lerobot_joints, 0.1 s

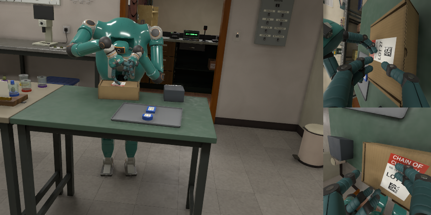R joints 73 28 -40 77 -99 86 -46, 526 26 940, -4 51 -86, 15 -85 -51, 79, tips 0 -48 145, 12 48 147, -12 48 146. L joints 28 9 -27 132 2 -87 30, 463 26 943, 75 -34 -56, -59 2 -81, 18, tips 0 18 145, 12 -17 147, -12 -17 147. Torso joints 471. Base. Camera 2216 6 1334, -94 14 -32, 12 99 7
{"right_j1.pos": 73.3, "right_j2.pos": 27.8, "right_j3.pos": -39.6, "right_j4.pos": 77.4, "right_j5.pos": -99.0, "right_j6.pos": 85.7, "right_j7.pos": -46.5, "right_grip.pos": 63, "right_thumb_x.pos": 0.0, "right_thumb_y.pos": -48.0, "right_thumb_z.pos": 145.3, "right_index_x.pos": 11.5, "right_index_y.pos": 48.2, "right_index_z.pos": 146.8, "right_middle_x.pos": -11.5, "right_middle_y.pos": 48.3, "right_middle_z.pos": 146.3, "left_j1.pos": 28.4, "left_j2.pos": 9.1, "left_j3.pos": -26.7, "left_j4.pos": 131.7, "left_j5.pos": 2.0, "left_j6.pos": -86.9, "left_j7.pos": 29.8, "left_grip.pos": 14, "left_thumb_x.pos": 0.0, "left_thumb_y.pos": 18.0, "left_thumb_z.pos": 145.3, "left_index_x.pos": 11.5, "left_index_y.pos": -16.8, "left_index_z.pos": 146.7, "left_middle_x.pos": -11.5, "left_middle_y.pos": -16.6, "left_middle_z.pos": 146.6, "t1.pos": 470.7, "forward.pos": 0.0, "left.pos": 0.0, "turn_left.pos": 0.0}

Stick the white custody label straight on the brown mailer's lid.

{"right_j1.pos": 72.4, "right_j2.pos": 27.4, "right_j3.pos": -39.5, "right_j4.pos": 76.6, "right_j5.pos": -98.8, "right_j6.pos": 84.8, "right_j7.pos": -47.9, "right_grip.pos": 69, "right_thumb_x.pos": 0.0, "right_thumb_y.pos": -48.1, "right_thumb_z.pos": 144.6, "right_index_x.pos": 11.5, "right_index_y.pos": 50.3, "right_index_z.pos": 147.8, "right_middle_x.pos": -11.5, "right_middle_y.pos": 60.3, "right_middle_z.pos": 145.3, "left_j1.pos": 33.0, "left_j2.pos": 9.1, "left_j3.pos": -18.5, "left_j4.pos": 128.1, "left_j5.pos": 14.1, "left_j6.pos": -94.6, "left_j7.pos": 28.1, "left_grip.pos": 14, "left_thumb_x.pos": 0.0, "left_thumb_y.pos": 17.9, "left_thumb_z.pos": 145.4, "left_index_x.pos": 11.5, "left_index_y.pos": -16.8, "left_index_z.pos": 146.9, "left_middle_x.pos": -11.5, "left_middle_y.pos": -17.1, "left_middle_z.pos": 147.2, "t1.pos": 469.8, "forward.pos": 0.1, "left.pos": 0.1, "turn_left.pos": 0.0}
